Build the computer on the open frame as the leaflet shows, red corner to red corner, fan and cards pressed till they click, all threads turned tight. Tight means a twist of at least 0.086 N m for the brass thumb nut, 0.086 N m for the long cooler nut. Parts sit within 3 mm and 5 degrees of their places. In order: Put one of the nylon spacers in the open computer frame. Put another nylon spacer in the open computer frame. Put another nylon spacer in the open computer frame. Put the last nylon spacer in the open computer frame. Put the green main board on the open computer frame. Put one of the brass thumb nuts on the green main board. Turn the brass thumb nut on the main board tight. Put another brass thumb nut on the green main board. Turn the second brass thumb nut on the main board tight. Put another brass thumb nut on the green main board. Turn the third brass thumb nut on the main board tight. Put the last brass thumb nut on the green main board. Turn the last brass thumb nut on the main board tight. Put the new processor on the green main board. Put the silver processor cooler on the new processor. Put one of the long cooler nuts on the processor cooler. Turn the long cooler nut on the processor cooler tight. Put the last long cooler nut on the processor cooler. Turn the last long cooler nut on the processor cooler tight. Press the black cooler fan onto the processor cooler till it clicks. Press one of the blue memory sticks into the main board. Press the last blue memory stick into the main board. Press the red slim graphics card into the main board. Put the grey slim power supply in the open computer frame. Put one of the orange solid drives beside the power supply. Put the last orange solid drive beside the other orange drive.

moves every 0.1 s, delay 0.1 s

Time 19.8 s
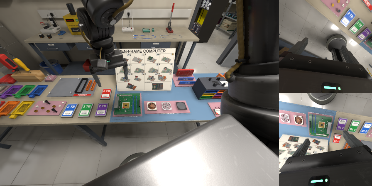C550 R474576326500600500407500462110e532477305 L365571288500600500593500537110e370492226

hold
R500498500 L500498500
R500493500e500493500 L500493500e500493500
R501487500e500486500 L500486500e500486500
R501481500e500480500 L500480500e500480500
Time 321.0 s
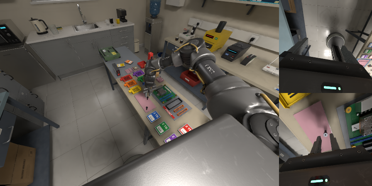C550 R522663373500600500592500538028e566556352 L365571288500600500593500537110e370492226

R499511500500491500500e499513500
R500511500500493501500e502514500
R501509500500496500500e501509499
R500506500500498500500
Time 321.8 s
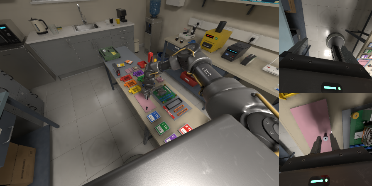C550 R522669374500600500586500551028e565561352 L365571288500600500593500537110e370492226

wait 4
R500499500500500500494
R500499500500500500504
hold
hold
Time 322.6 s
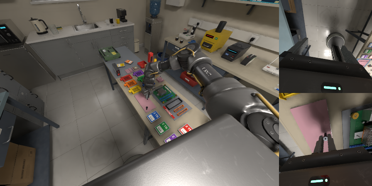C550 R522669374500600500586500551015e565561352 L365571288500600500593500537110e370492226

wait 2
R501482500500499500500
R503464501500497500500
R509460503500492500500
R517469505500486500500
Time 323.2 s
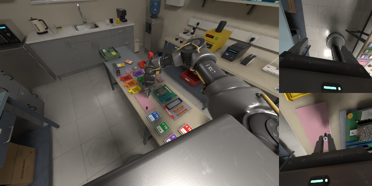C550 R522659374500600500584500554015e567556352 L365571288500600500593500537110e370492226

R525482509500477500500
R533493513500470500500e524496496
R536499515500467500500e527503496 Le500499500
R536502514500468500500e526503496
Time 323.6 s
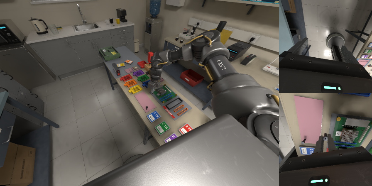C550 R534652378500600500559500580015e576548351 L365570288500600500593500537110e370492226

R529507511500474500500e517504497
R522513507500480500500e511511497
R511513504500488500500e507513500
R505509503500494500500e503510500
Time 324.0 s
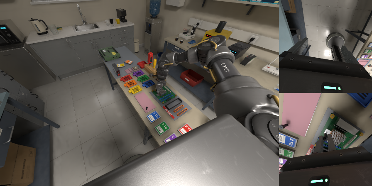C550 R545657382500600500528500596015e584553350 L365571288500600500593500537110e369493226

R502506501
hold
hold
hold
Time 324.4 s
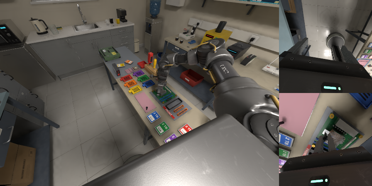C550 R546659383500600500525500597015e585555349 L365571288500600500593500537110e370492226

hold
hold
hold
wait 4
R499501500
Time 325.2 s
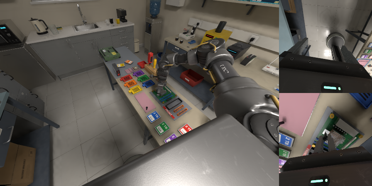C550 R546659383500600500525500597015e585555349 L365571288500600500593500537110e370492226

R500503500
R500504499
R500505499
R500505500
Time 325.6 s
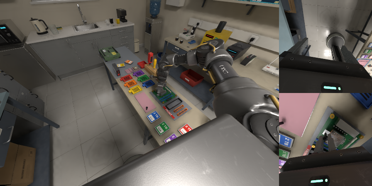C550 R546660383500600500525500597015e584556349 L365571288500600500593500537110e370492226

R500505500
R500505500
R500505500
R500503500
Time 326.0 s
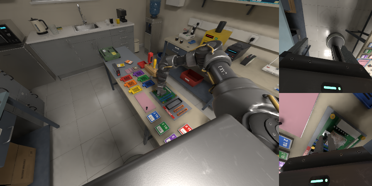C550 R546663383500600500525500597015e584557349 L365571288500600500593500537110e370492226

hold
hold
R500500500501522500500
R500500500500543500500
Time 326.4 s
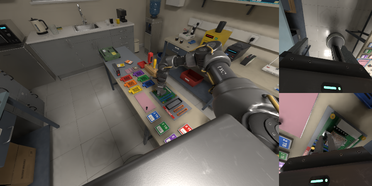C550 R546663383500600500529500596014e584558350 L365571288500600500593500537110e370492226

R500500501500551500500
R500500500500550500500
R500500500500538500500
R500500500500525500500
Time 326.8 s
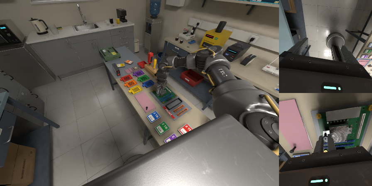C550 R546663383500600500585500553014e586562349 L365571288500600500593500537110e370492226

R500500500500519500500
R500500500500518500500
R500500500500517500500
R500500500500519500500
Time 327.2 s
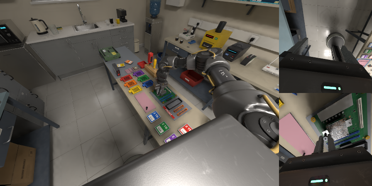C550 R546663383500600500597500526014e587564348 L365571288500600500593500537110e370492226

R500500500500531500500
R500500500500544500500e502505499
R500500500500551500500
R500500500500553500500
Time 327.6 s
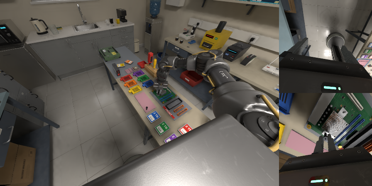C550 R546663383500600500597500474014e587565348 L365571288500600500593500537110e370492226

R500500500500552500500
R500500500500552500500
R500500500500552500500
R500500499500553500500e501505499
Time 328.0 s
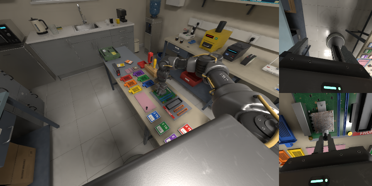C550 R546663383500600500550500414014e588569347 L365571288500600500593500537110e370492226

R500500499500553500500
R500499499500553500500e500501500
R500499499500553500500
R500499499500552500500e499499501
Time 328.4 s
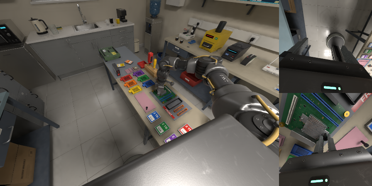C550 R546663382500600500475500403014e589572346 L365571288500600500593500537110e370492226

R500499499500553500500e499499501
R500499499500553500500e499500501
R499499499500554500500e500499500
R499499499500552500500
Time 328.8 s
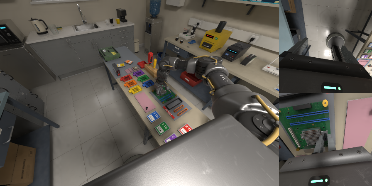C550 R546663382500600500414500449014e589572346 L365571288500600500593500537110e370492226

R499499500500553500500
R499499500500549500500e500504499
R499499500500531501500
R500499500500511501500
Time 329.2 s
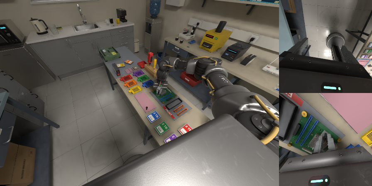C550 R546663382500600500402500519014e589573346 L365571288500600500593500537110e370492226

R500499500500502500500
hold
hold
R500500500500478500510
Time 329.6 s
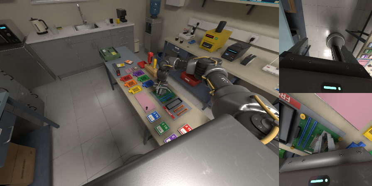C550 R546663382500600500403500523014e589573346 L365571288500600500593500537110e370492226

R500500500500455500506
R500500501500446500500
R500500500500445500500
R500500500500445500500e500490501
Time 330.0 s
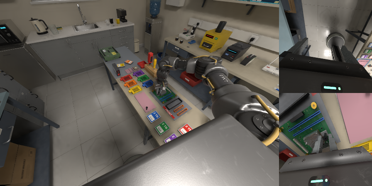C550 R546663383500600500407500463020e589572346 L365571288500600500593500537110e370492226

R500500500500445500500
R500500500500445500500
R500500499500445500500
R500499500500446500500e496489503
